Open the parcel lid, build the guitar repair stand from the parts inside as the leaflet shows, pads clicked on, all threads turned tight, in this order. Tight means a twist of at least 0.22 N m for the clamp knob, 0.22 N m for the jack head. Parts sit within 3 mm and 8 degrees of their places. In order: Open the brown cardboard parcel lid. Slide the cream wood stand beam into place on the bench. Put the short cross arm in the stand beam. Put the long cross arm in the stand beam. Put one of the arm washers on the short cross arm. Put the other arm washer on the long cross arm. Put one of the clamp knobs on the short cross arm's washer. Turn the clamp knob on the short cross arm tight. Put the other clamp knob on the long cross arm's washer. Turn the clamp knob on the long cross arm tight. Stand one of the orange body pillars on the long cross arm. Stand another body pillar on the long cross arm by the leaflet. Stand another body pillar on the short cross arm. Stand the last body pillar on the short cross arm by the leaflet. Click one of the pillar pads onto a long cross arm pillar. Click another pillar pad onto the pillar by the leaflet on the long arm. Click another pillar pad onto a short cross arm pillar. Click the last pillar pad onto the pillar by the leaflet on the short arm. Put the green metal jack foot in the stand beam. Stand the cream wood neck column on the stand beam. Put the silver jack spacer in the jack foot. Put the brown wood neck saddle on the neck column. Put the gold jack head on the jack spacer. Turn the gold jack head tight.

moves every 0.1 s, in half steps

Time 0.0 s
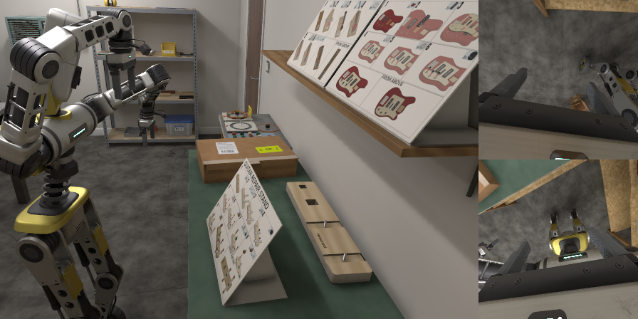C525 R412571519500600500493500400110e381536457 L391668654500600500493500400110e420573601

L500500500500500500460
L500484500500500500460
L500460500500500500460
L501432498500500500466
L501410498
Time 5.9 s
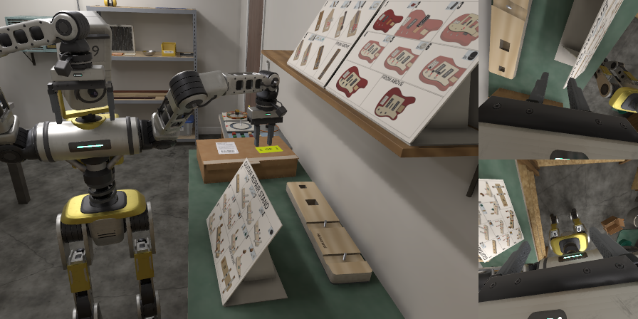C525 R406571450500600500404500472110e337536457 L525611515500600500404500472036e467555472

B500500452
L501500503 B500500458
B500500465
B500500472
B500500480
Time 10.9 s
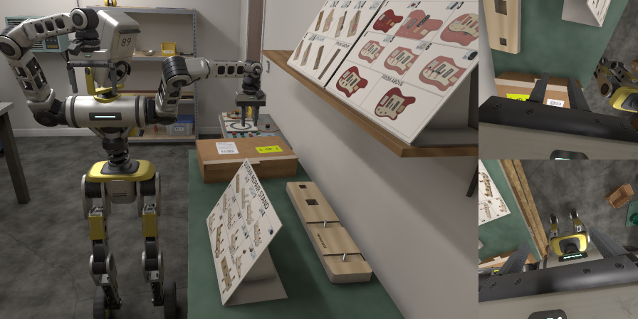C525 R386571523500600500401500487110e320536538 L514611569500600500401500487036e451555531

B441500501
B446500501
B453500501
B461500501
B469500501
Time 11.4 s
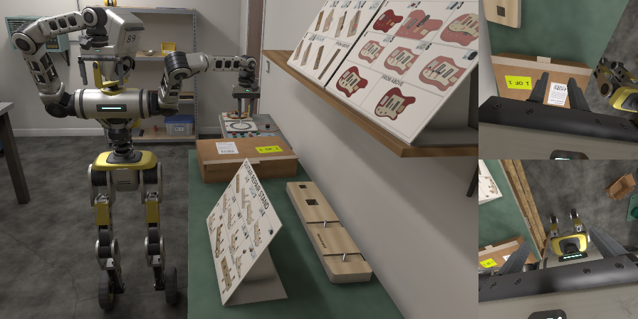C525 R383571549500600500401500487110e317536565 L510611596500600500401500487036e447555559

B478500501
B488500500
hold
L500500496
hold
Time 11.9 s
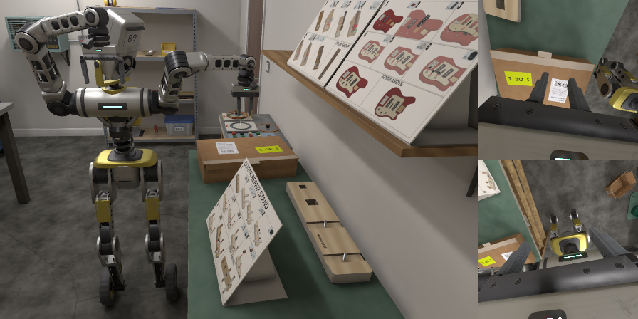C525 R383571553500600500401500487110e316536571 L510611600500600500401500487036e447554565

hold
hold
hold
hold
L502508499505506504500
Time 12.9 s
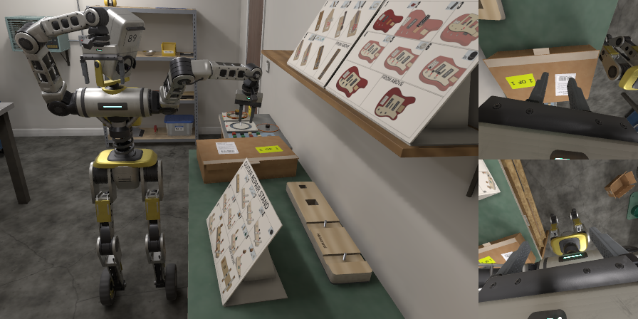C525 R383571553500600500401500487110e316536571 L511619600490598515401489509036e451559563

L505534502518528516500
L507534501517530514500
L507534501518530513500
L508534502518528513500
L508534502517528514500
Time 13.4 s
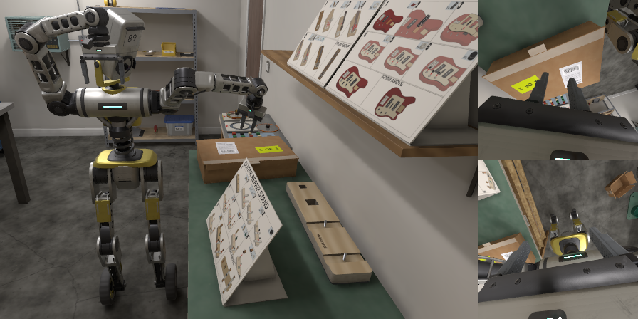C525 R383571553500600500401500487110e316536571 L513628601484592535409472532036e454567559

L509534500518528516500e509528488
L509534500519528515500e508528489
L510534501518528513500e507530487
L510532501517528514500e503534485
L510532501517528514500
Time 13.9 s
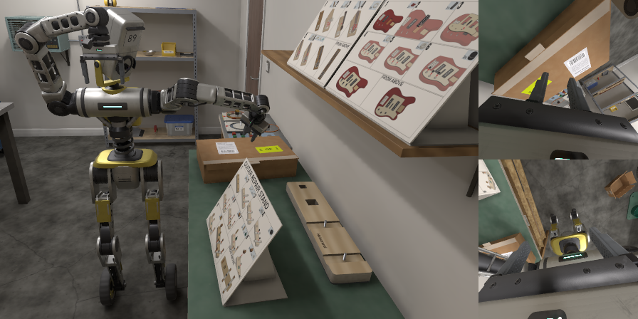C525 R383571553500600500401500487110e316536571 L516638601483582554425453548036e457576555

L509532500517528514500
L511532499517528514500
L512532501518530516500
L512534501518530516500
L513532500518528513500
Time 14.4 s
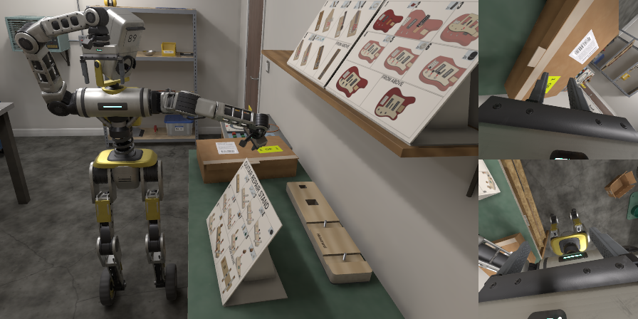C525 R383571553500600500401500487110e316536571 L519647601489570571448436556036e457586551

L511532499518528513500
L512532498517528514500
L512532498517528514500
L513532500517528514500
L513532500518530516500
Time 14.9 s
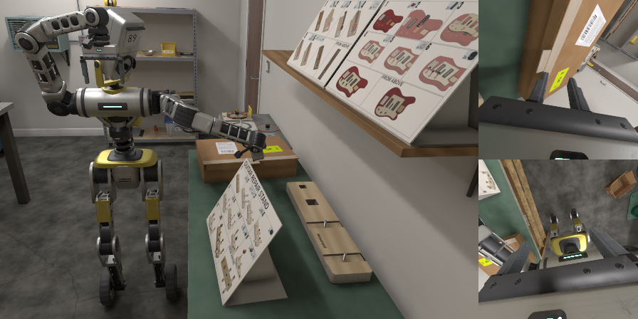C525 R383571553500600500401500487110e316536571 L522655601501557582473421555036e455597549

L512532498518528516500e493534495
L512532498518528513500e490534494
L514534497518528513500
L514534497517528514500
L514532497517528514500
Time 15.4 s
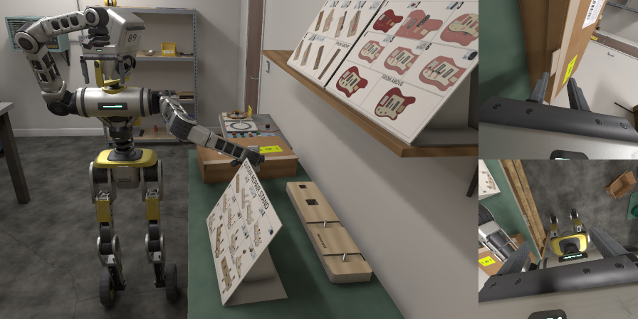C525 R383571553500600500401500487110e316536571 L526664600517544588498411545036e452608547

L513530495517528514500
L512524496513522511500
L508518498508516507500
L504510498505508504500
L500502500
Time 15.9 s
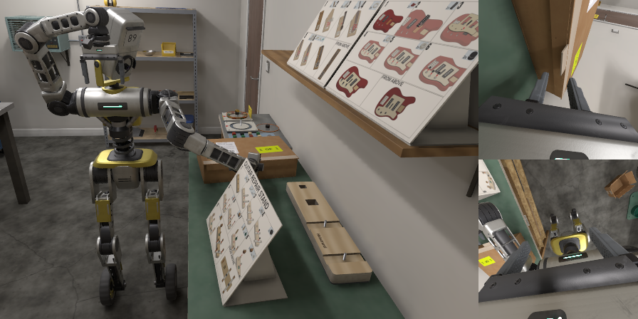C525 R383571553500600500401500487110e316536571 L528669599527537589511407535036e449615547

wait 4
L500498500
hold
L500498500
hold
hold
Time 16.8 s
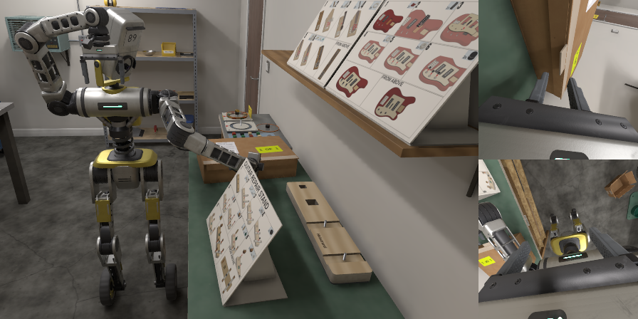C525 R383571553500600500401500487110e316536571 L528669600527537589511407536036e450615547

hold
L498502517
L494504535
L493506545499502498500
L493502542
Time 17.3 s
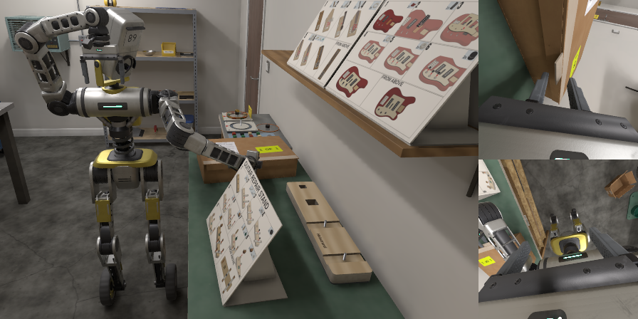C525 R383571553500600500401500487110e316536571 L527670607528537588511407536036e449615547

L496478527497500499500
L499450512496500500500
L499424507493500499500
L498406513490500499500e494414497
L497398520489500497500e492404502
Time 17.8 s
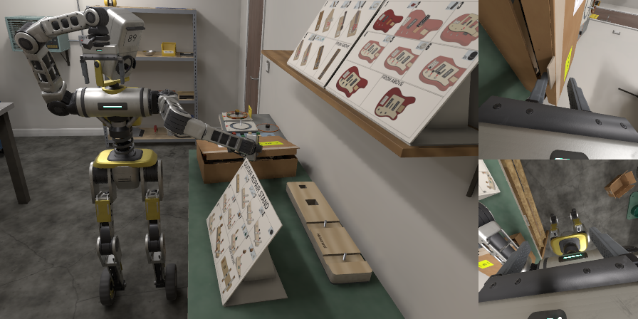C525 R383571553500600500401500487110e316536571 L526652611529543586510410542036e447602545

L495398528489500497500
L491400534490500499500
L489402538490500499500
L486406546490500499500
L485410552489500497500
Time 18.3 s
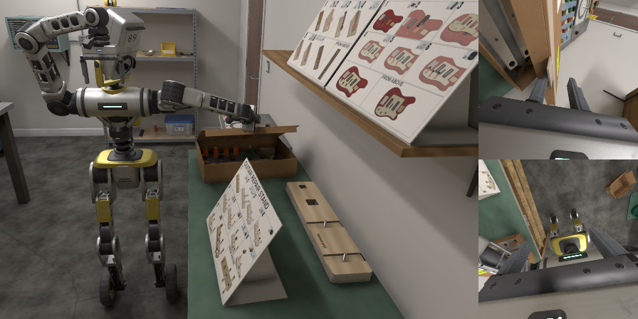C525 R383571553500600500401500487110e316536571 L523625622530551581508415551036e444577550

L484414559489498497500
L484416563490498499500
L484422570490500499500
L484428575489500497500
L482434580489500497500
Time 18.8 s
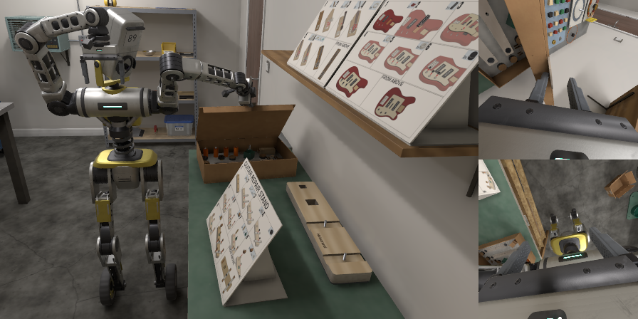C525 R383571553500600500401500487110e316536571 L519604640531559575506421560036e441556562

L481440583492500498500e493434567
L480448588492500498500e493438572
L480452593489500497500
L482460596489500497500
L483466598490500499500
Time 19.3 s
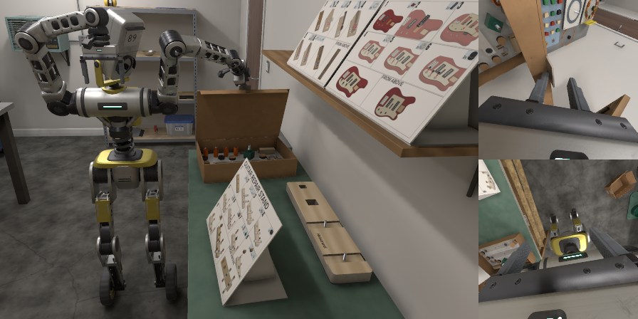C525 R383571553500600500401500487110e316536571 L513591665533565568504427568036e439539583

L481474599490498499500
L480482602489500497500
L478490603489500497500e508480578
L479496600490500499500e518490567
L483502586492500498500e526498552
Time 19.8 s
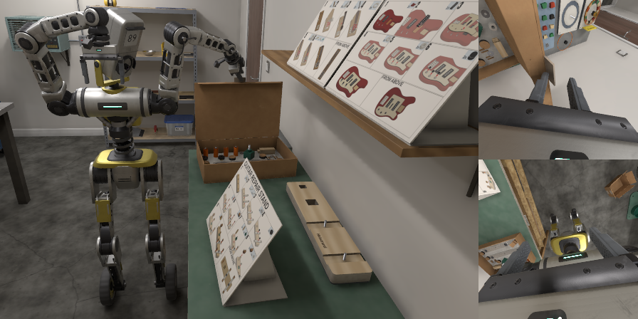C525 R383571553500600500401500487110e316536571 L507588692534572561503435576036e440532605

L486506571494500497500e539506529
L489506556495500498500e546512514
L492506543e546514509
L491504539497500499500e542514507
L489496531497500499500e539514501
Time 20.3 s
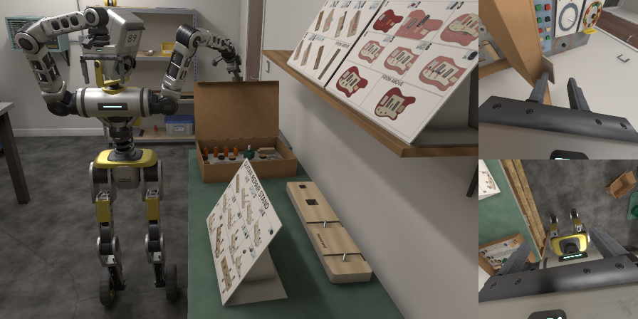C525 R383571553500600500401500487110e316536571 L504589706535574557502438579036e451535611

L485472501e523510479
L481448474e498504458
L480444463
L484456470
L491476484
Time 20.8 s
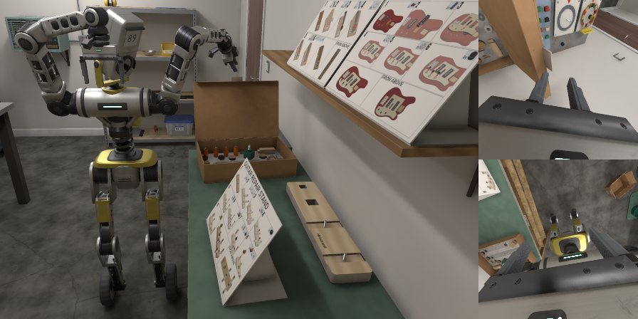C525 R383571553500600500401500487110e316536571 L499578700535574557502438579036e451536603

hold
hold
hold
L513520486491498496496
L529542470485498492500
L544562456478496489500
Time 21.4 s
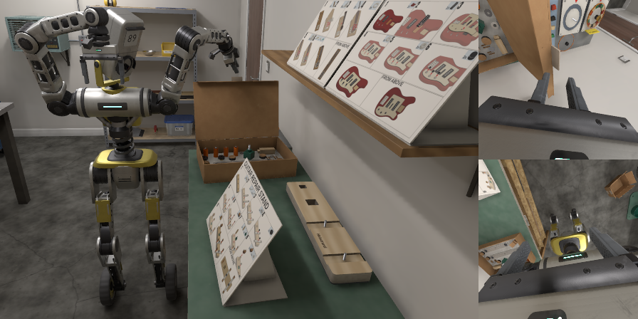C525 R383571553500600500401500487110e316536571 L502582697537576553499443582032e452536602

L552572445473496487500e522510495
L553578439470496487500e539520488
L555580438470496487500e550528482
L556580440470496487500e546528489
L556578440470496487500e544530492
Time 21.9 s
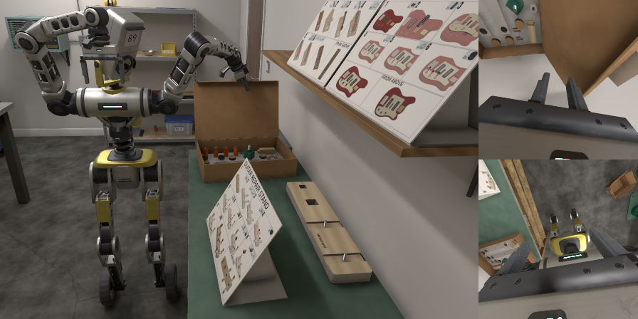C525 R383571553500600500401500487110e316536571 L517603682545583534490467594032e462542599

L556576440471496484500e545532491
L556576440471496484500e545532494
L555576443472496486500e541530500
L552572445473498487500e538534500
L541558455476498490500e530528502
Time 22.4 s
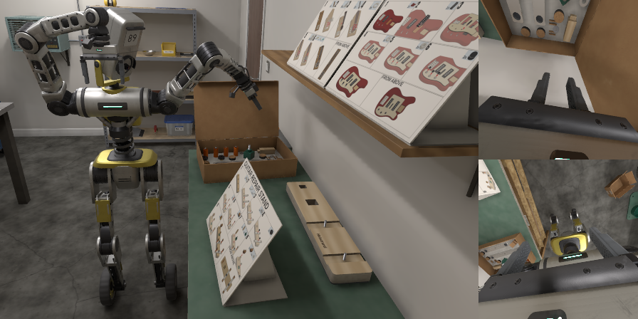C525 R383571553500600500401500487110e316536571 L532623666555582514483495598032e474551598

L529540466482498492500e522520502
L517520482e512510501
Le504504500
hold
hold
B502500500
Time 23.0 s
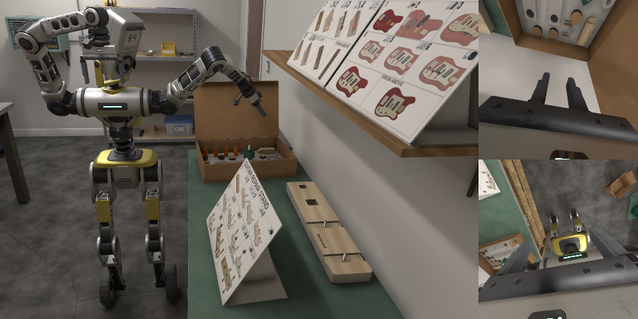C525 R383571553500600500401500487110e316536571 L537629662558581508483503598032e477554598

B508500500
B517500500
B525500500
B533500500
B541500500
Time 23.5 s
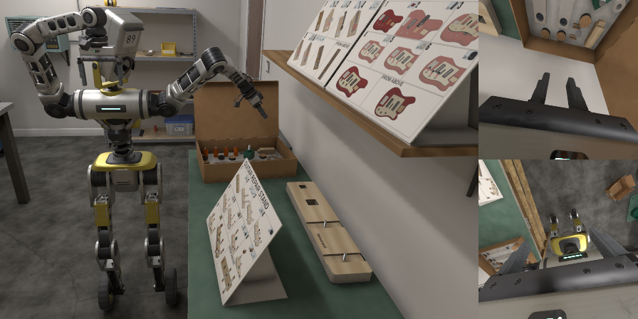C525 R384571543500600500401500487110e317536561 L538629652558581508483503598032e478554588

B548500500
B554500500
B559500500
B563500500
B566500500
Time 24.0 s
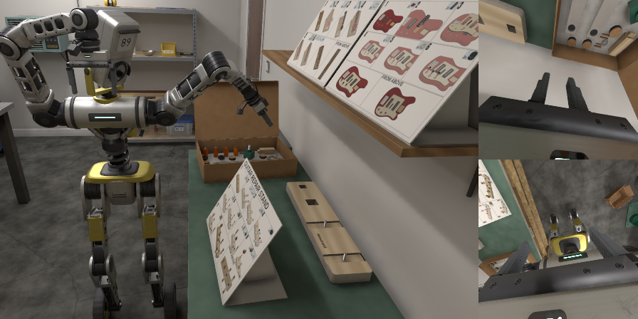C525 R388571514500600500401500487110e321536531 L542629622558581508483503598032e482554559

B569500500
B570500500
B570500500
B569500500
B567500500
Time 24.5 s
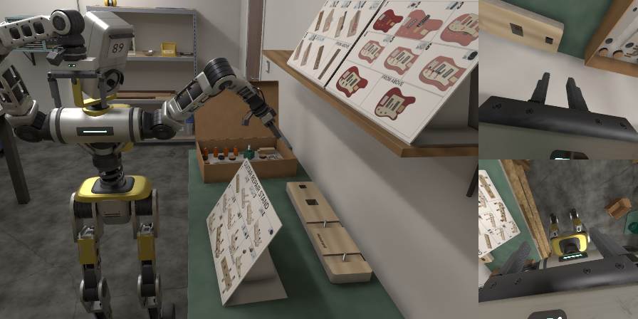C525 R393571476500600500401500487110e326536493 L547629584558581508483503598032e487554521

B564500500
B560500500
B555500500
B549500500
B542500500
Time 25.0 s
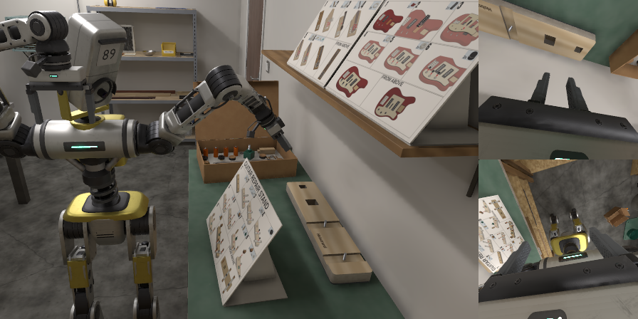C525 R397571444500600500401500487110e330536462 L551629552558581508483503598032e491554489

B535500500
B527500500
B519500500
B511500500
hold
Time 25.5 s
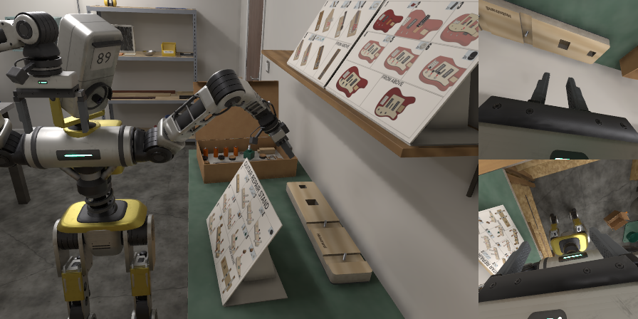C525 R399571431500600500401500487110e332536449 L553629539558581508483503598032e493554476

hold
hold
hold
hold
hold
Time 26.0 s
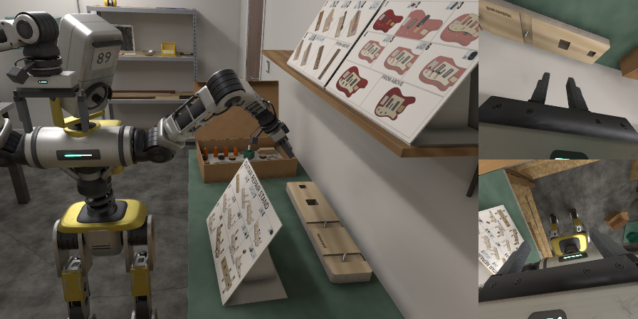C525 R399571431500600500401500487110e332536449 L553629539558581508483503598032e493554476

hold
L516518487500498504500
L531538469498494508500
L547556456498492513500
L556566449499490514500
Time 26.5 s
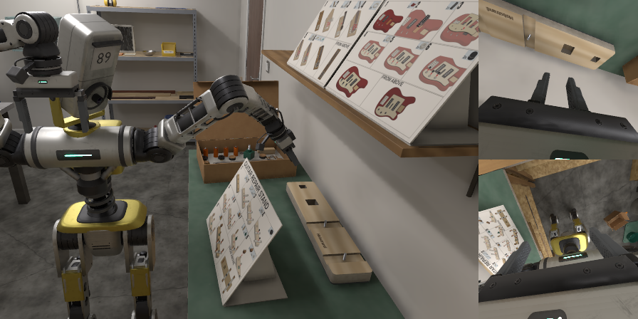C525 R399571431500600500401500487110e332536449 L559636534553584509479503598032e496558474

L559570445497488515500
L560570443497488515500
L560570443497490515500
L560572443497490515500
L558570443497488515500
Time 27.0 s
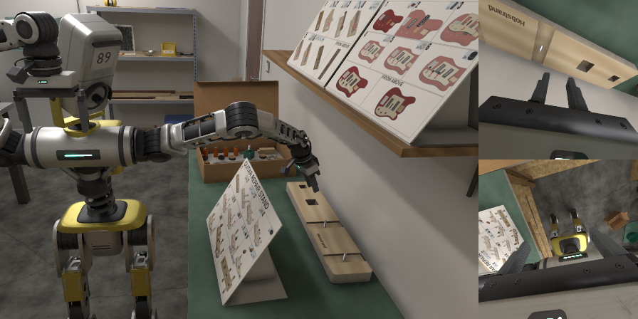C525 R399571431500600500401500487110e332536449 L576656519539591511469501595032e505575469

L556566447497488515500
L545554457498490513500
L533538468498494508500
L517518482
hold
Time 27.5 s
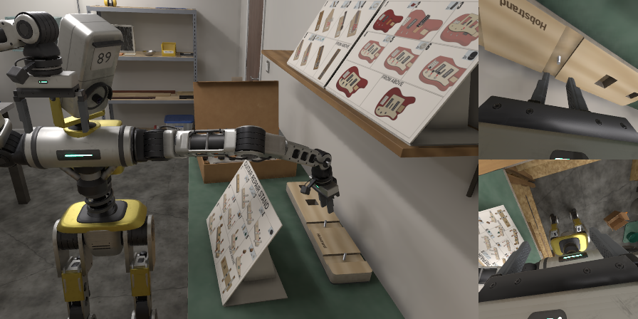C525 R399571431500600500401500487110e332536449 L586668509528595512462500593032e511590471

L502498499
hold
hold
L500524500
L500546500498498501500
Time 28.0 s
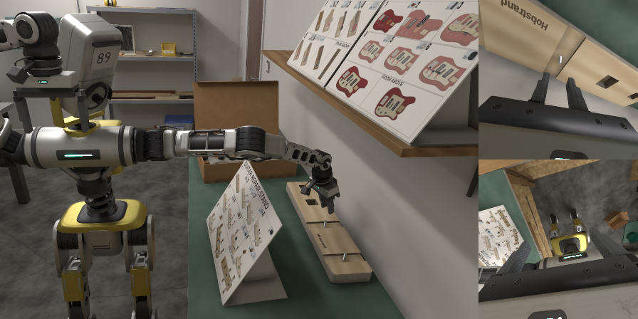C525 R399571431500600500401500487110e332536449 L587670509529595512462500593032e511591472

L502552499
L502548499
L500542500
L500536500
L500520500
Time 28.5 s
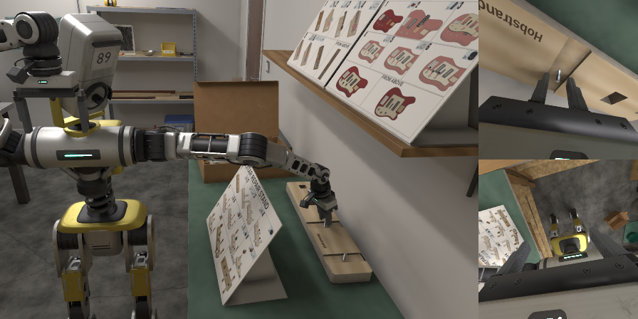C525 R399571431500600500401500487110e332536449 L587683509528595511461500592032e513597475

L500506500
hold
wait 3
L500500500500500500468
hold
hold
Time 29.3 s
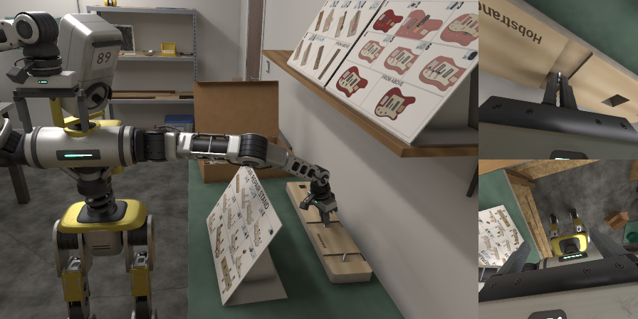C525 R399571431500600500401500487110e332536449 L587683509528595511461500592007e513598476

hold
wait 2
L484500509
L468500520
L452500528
L437500539
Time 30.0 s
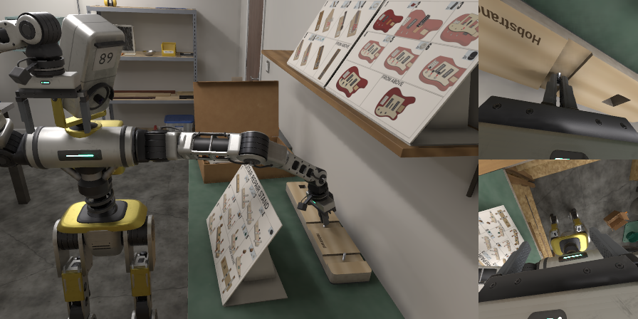C525 R400571431500600500401500487110e332536449 L586683509532594511463502593007e512594474

L428500548
L423500560
L423498567
L426498572
L432496571
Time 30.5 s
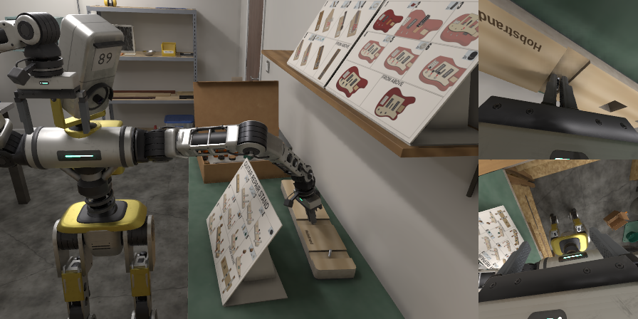C525 R400571430500600500401500487110e332536449 L574684512531595507465505593007e511587475

L439494567
L454492562
L489498506
L500502496
hold
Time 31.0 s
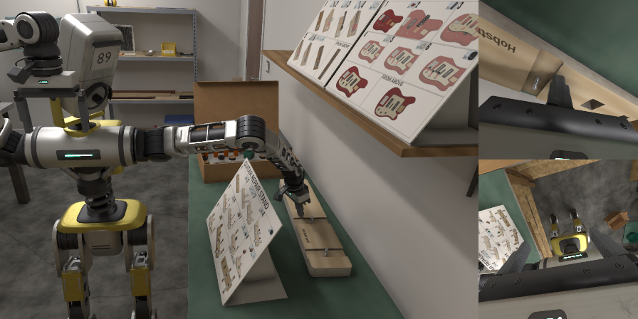C525 R399571431500600500401500487110e332536449 L566684521529595511462501592000e511585476

hold
hold
hold
L502478499500498500526
L504458498500496500500
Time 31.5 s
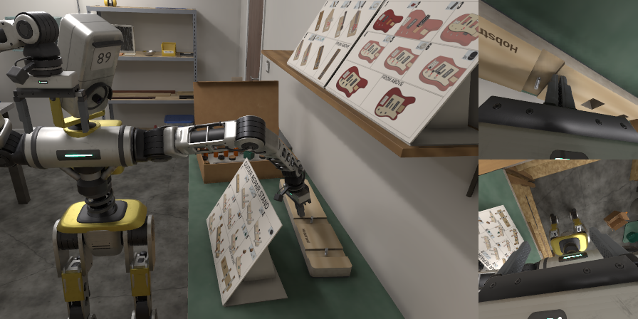C525 R399571431500600500401500487110e332536449 L566682521528595512461500592019e510584475

L508466493500484500500
L515486490500472500500
L520498487500466500500
L521498484500464500500
L521496484500464500500
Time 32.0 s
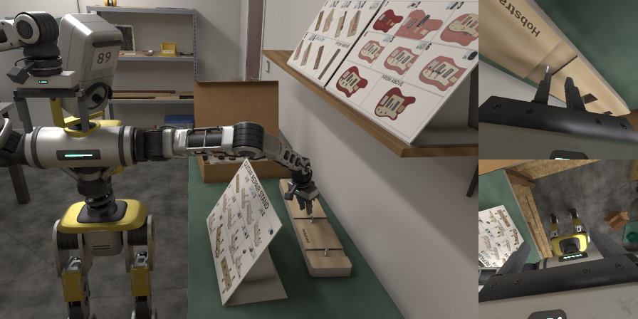C525 R399571431500600500401500487110e332536449 L570677518525595518440500580026e509588468

L520498487500464500500
L518500488500466500500
L517502489500470500500
L510514490500480500500
L505526497500490500500
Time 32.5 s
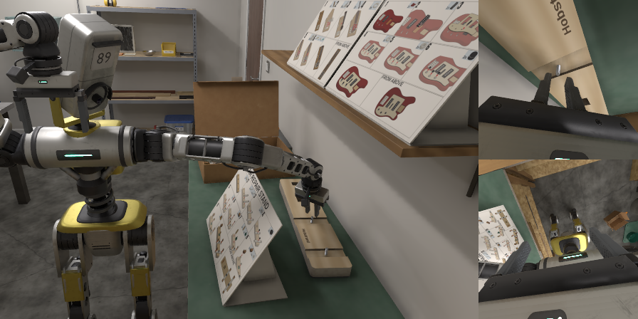C525 R399571431500600500401500487110e332536449 L575678515519595525420500560026e509596465

L502530499500496500500
L502528499
L500516500
hold
hold
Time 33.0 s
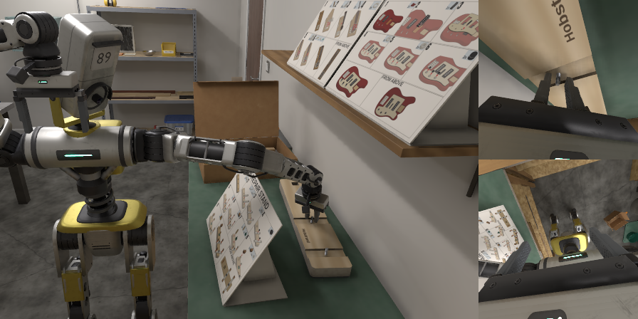C525 R399571431500600500401500487110e332536449 L575683514518595525419500559026e510599467

L500500500
hold
hold
hold
L500502500
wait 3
L489500508
L479500516
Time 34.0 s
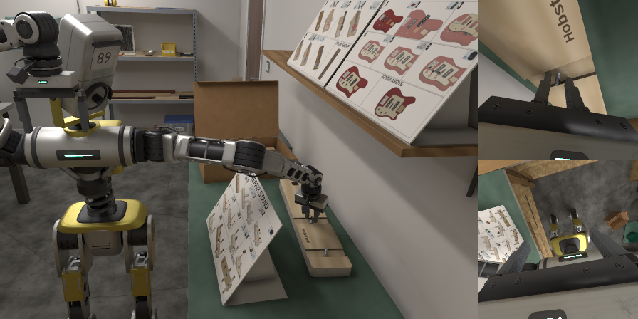C525 R399571431500600500401500487110e332536449 L574684515518595525419500559026e510599467

L474500519
L471498522
L463498529
L454498536
L445498546
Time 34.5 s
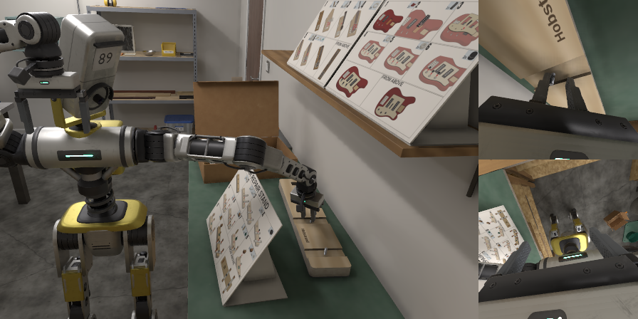C525 R400571430500600500401500487110e332536449 L572684516522595523421503561030e510594466

L442498552504494507506
L445498553
hold
hold
hold
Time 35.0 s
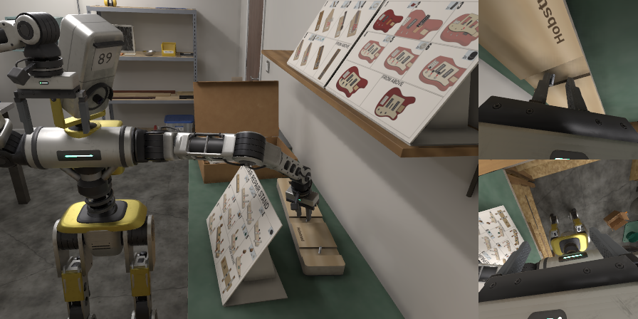C525 R400571430500600500401500487110e332536449 L568684517522595521422504562030e509592467

hold
L471498543
L474498539
hold
hold
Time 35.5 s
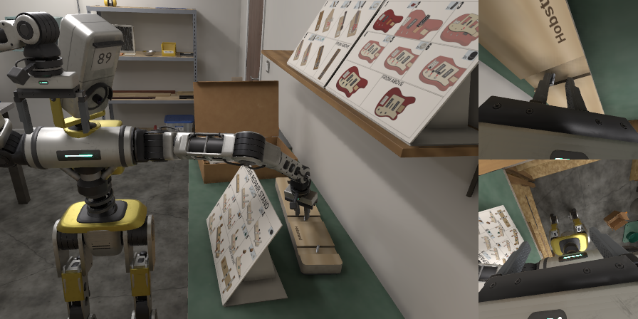C525 R400571430500600500401500487110e332536449 L567683519520595522421503561029e509592467

hold
hold
L473498538
L464498542
L464498542
hold
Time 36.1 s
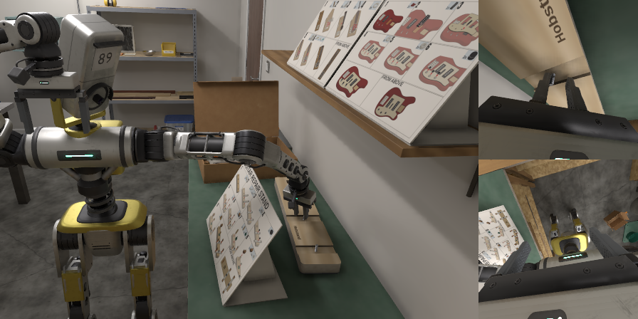C525 R400571430500600500401500487110e332536449 L566683520521595522421504561029e509591467

L481498528
L494500519
L506500511
L512496505
L510480501503498501510
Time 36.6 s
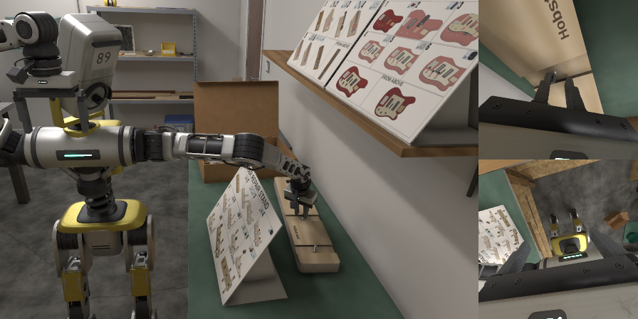C525 R399571431500600500401500487110e332536449 L567683521518595525419500559026e510594467

L506460499
L503440496500500500491
L501432497
L500454500
hold
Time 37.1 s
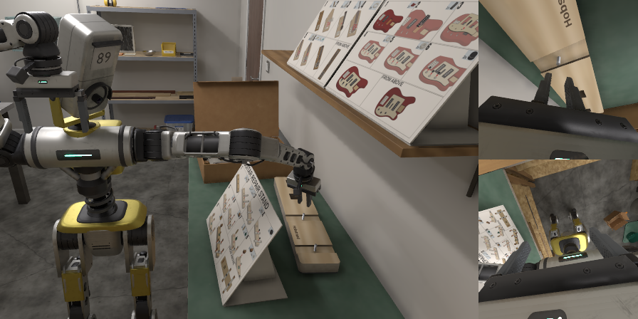C525 R399571431500600500401500487110e332536449 L568670520518595525419500559026e507589463

L499500503
hold
hold
hold
L489498517499506503524
L476496536497516506500
